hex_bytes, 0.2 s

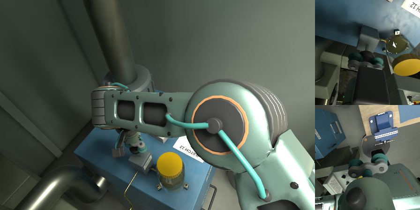R 509 215 12, 0 100 0, 87 0 -49, 40. L -134 540 312, 0 100 -1, 90 0 -43, 40. Camera 1537, -9 74 67, 99 12 0

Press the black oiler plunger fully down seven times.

8008008008008008000008087FB90F800800800000
